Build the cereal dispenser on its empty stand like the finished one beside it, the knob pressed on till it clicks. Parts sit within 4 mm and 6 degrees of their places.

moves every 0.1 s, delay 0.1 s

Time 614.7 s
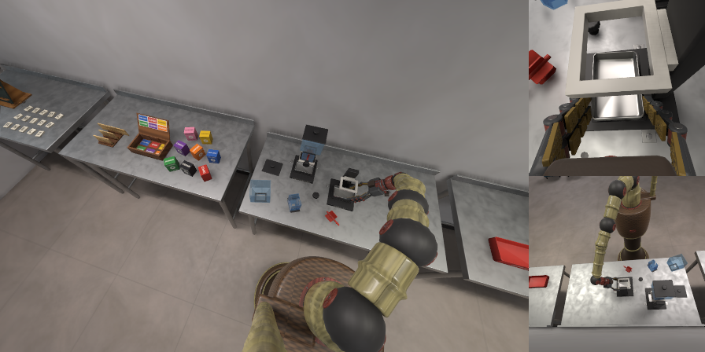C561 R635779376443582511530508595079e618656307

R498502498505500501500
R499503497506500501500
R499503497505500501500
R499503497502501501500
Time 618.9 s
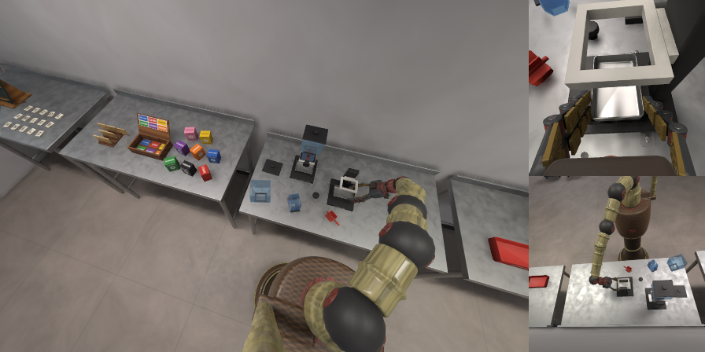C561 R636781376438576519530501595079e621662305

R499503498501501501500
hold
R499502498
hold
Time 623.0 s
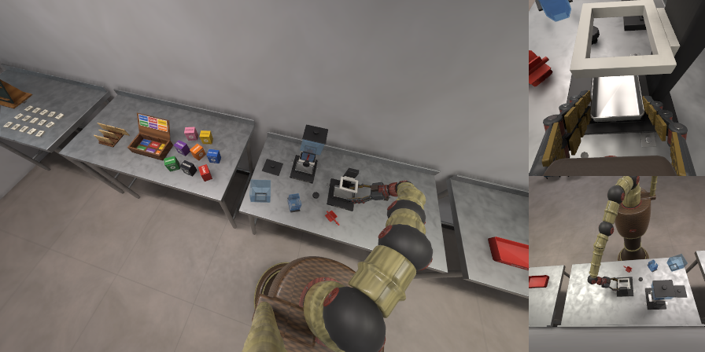C561 R636781376433571522531500595079e622667303

hold
R498500498
R498498498
R498495498
R498493498
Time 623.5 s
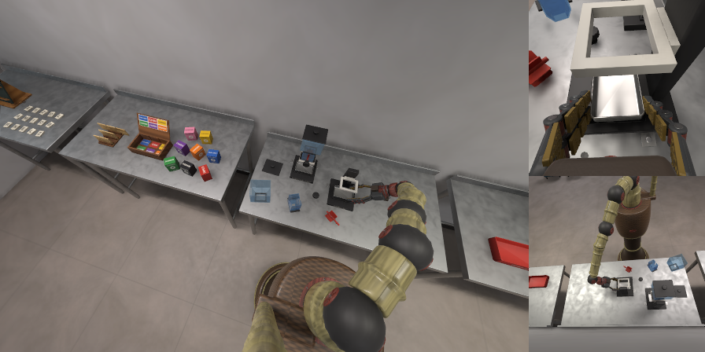C561 R636781375433571521532501595079e622666302

R498491499500500500500
R498491499
R498492497
R497493494
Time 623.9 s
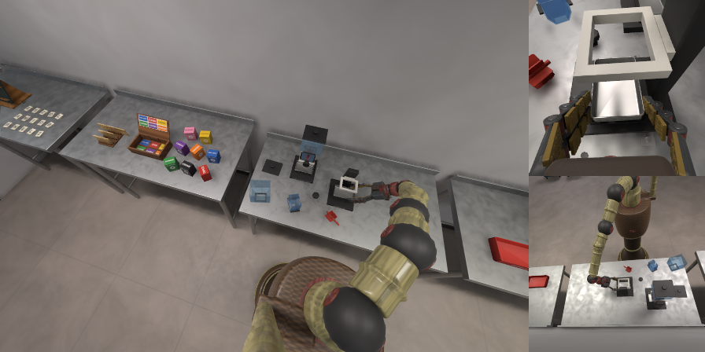C561 R636778374433571521532501595079e622662303

R496493490
R495493487
R494494485
R494495485
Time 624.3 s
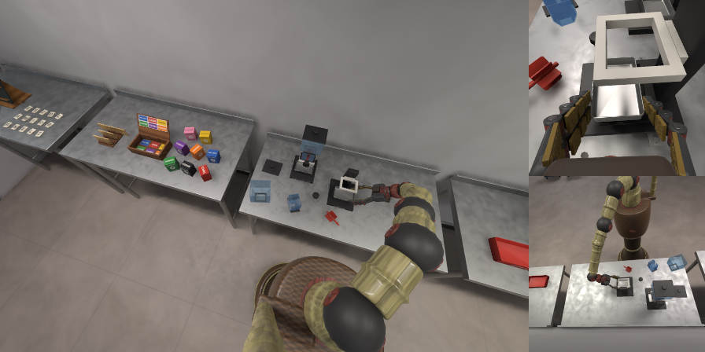C561 R634777370433571522532501595079e623656301

R496497490e499505498
Re499511499
hold
hold
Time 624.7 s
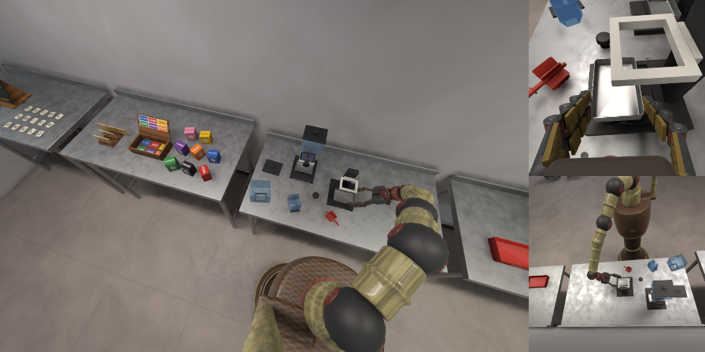C561 R634777368433571521532501595079e622656300

hold
hold
hold
R498497499
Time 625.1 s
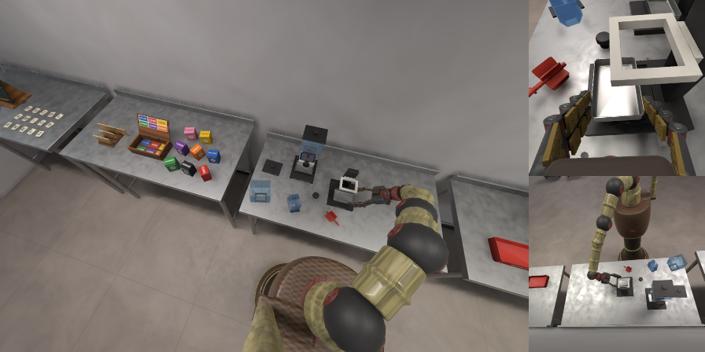C561 R634777368433571521532501595079e622656300

R498497499
hold
hold
R499499502500499500500
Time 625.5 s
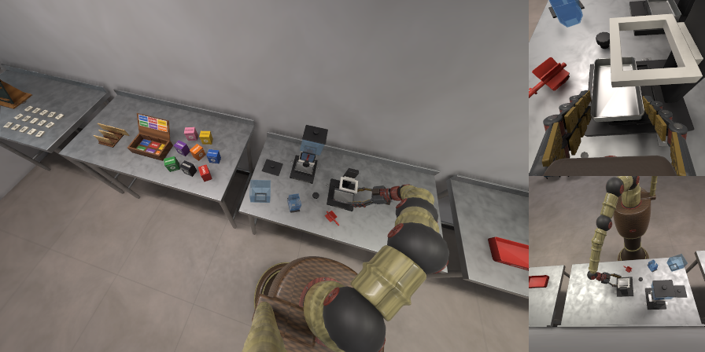C561 R634777368433571521532501595079e622655300

R500500505
R501502508500499500500
R502502510
R501503510
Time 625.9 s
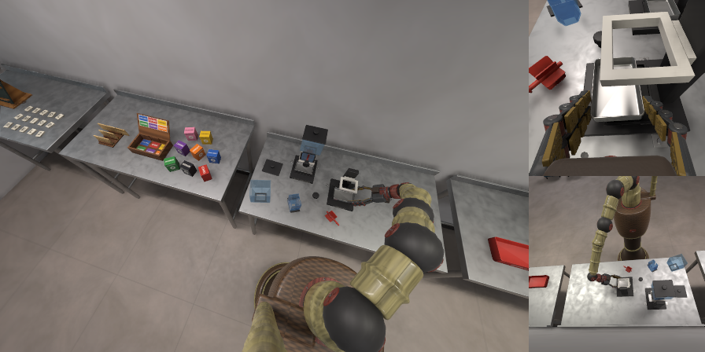C561 R634778371433571520530502595079e622661302

R501502509
R500501506
R500500504
R499500502
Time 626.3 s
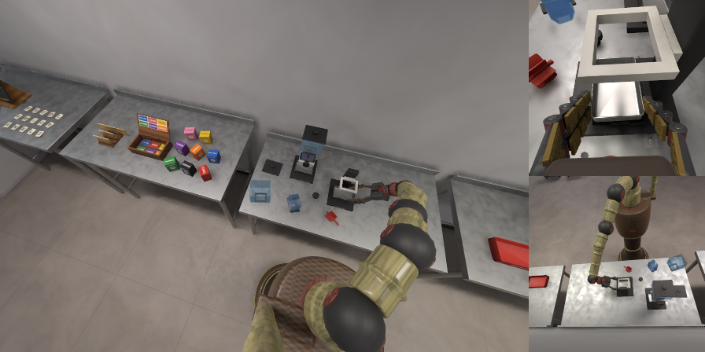C561 R635780374433571520530501595079e621665302

R498501501
R497501500
R496500500
R497499500
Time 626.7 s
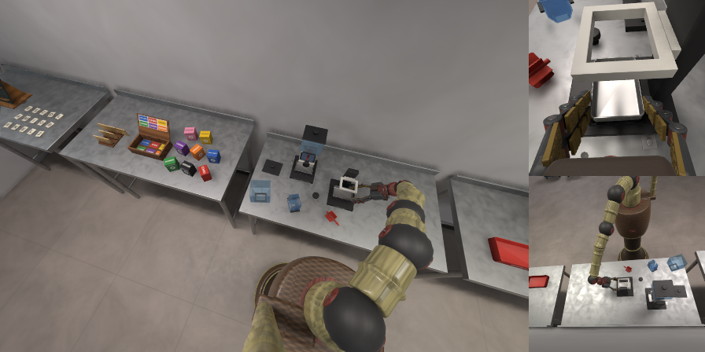C561 R635781375433571520530501595079e621666303

R498499499500500501500
R499499498
R500499498501500501500
hold
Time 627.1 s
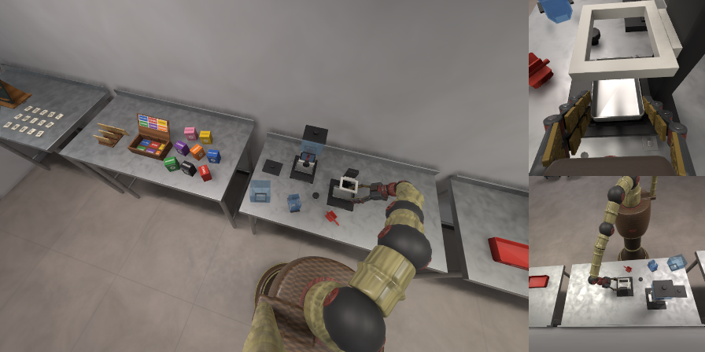C561 R635782375432570521530502595079e621668302

R498499498
R498499498500500500500
hold
hold
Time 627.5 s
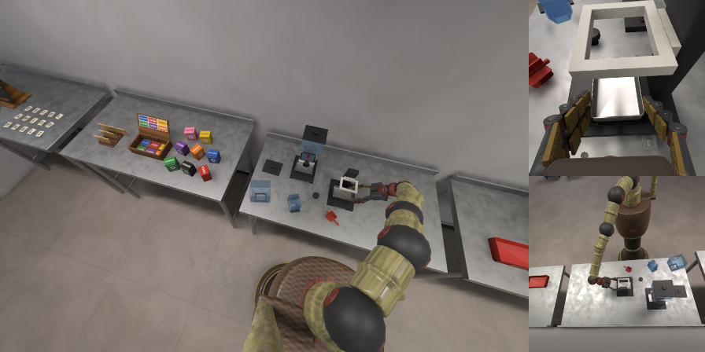C561 R635782375432570520530502595079e622669302

R498499499500500500511
hold
hold
R498499498
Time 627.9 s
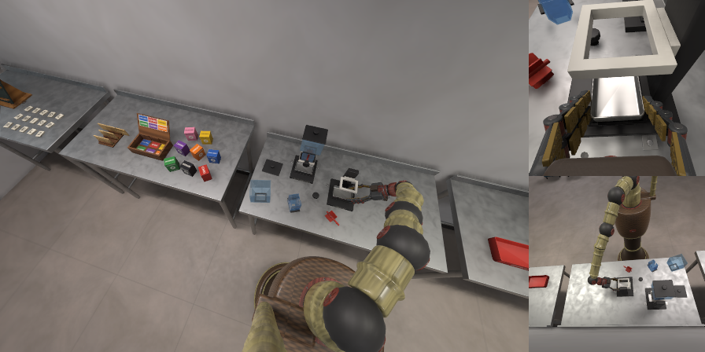C561 R635782375431570520530502595080e622670303

hold
hold
hold
hold
R501495499
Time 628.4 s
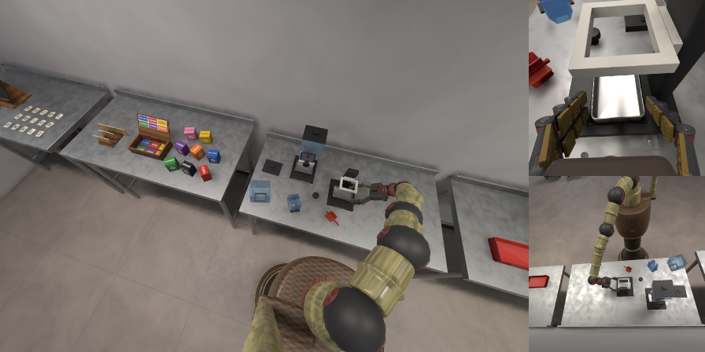C561 R635782375431570520530502595090e621670302

R504491498
R511485495
R518477492
R522476491499500499500
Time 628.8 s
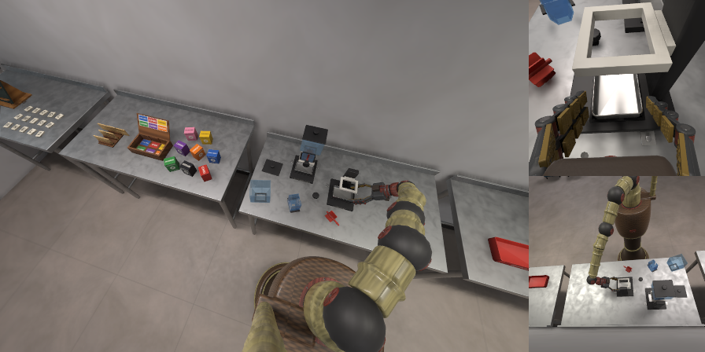C561 R639778374432570520531502595090e624666301

R520483491497501497500
R518496491493502493500
R521507489488504487500
R527513487484505480500
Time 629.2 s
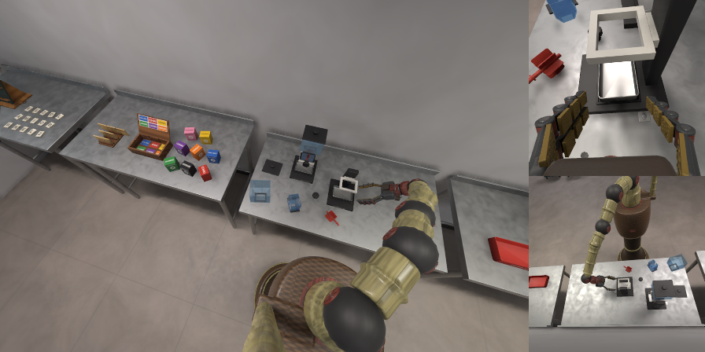C561 R648774370437576517533507594090e626661301

R536513487483506475500
R544507489484507472500
R549500492487507469500
R553490499492506467500
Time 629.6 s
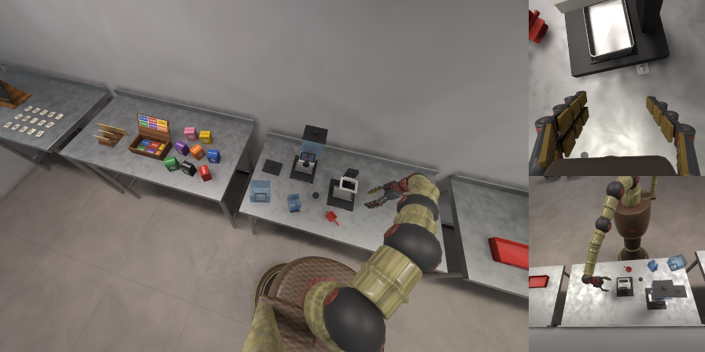C561 R665780365469595501546514588090e623652304

R554481508496504466500
R552472519501503467500
R547464530506500469500
R538457539511498472500e480493502
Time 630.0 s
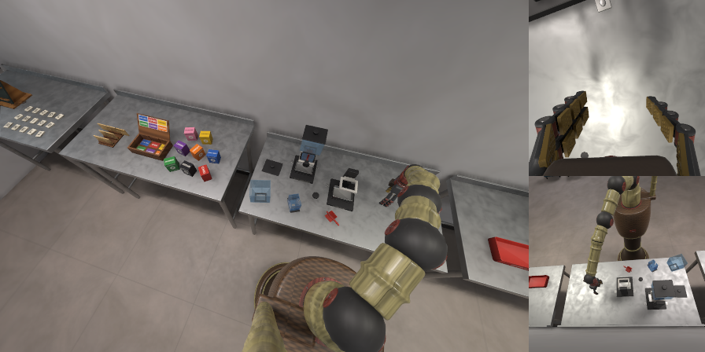C561 R689771371515599499554492584090e617641307

R525454546514495475500
R511452551516493480500
R498453554518490485500
R486455554518488490500
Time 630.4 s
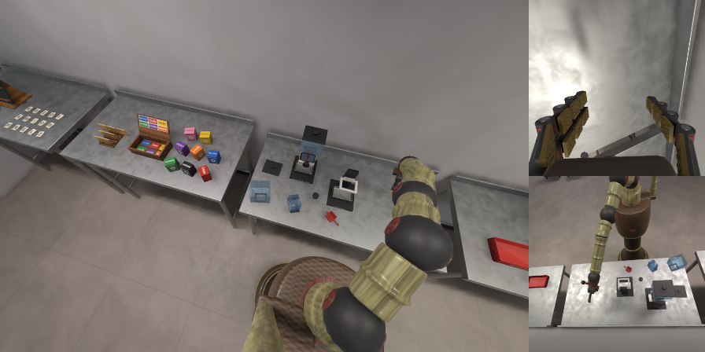C561 R698753391545587522539459582090e609635306

R475459552517487495500
R470466544514488498500
R473476529510490500500
R476483519507492502500
